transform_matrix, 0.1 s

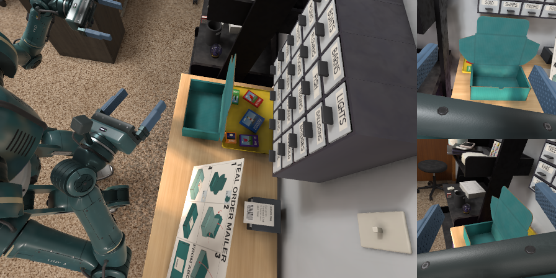R 439 -87 460, 74 67 -7, 65 -67 36, 110. L 414 284 357, 88 -47 -7, -48 -87 -14, 110. Base. Camera 461 -368 917, 20 30 -93, 94 -32 10
right matrix: -0.196 0.649 0.735 0.439 0.309 -0.671 0.674 -0.087 0.931 0.359 -0.069 0.460; gripper: 0.110
left matrix: -0.004 -0.479 0.878 0.414 -0.157 -0.867 -0.474 0.284 0.988 -0.140 -0.072 0.357; gripper: 0.110
base: 0.000 0.000 0.000

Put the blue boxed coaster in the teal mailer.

right matrix: -0.195 0.649 0.735 0.440 0.309 -0.671 0.674 -0.086 0.931 0.359 -0.070 0.459
left matrix: -0.003 -0.479 0.878 0.415 -0.157 -0.867 -0.474 0.284 0.988 -0.139 -0.073 0.357
base: 0.022 0.010 -0.091
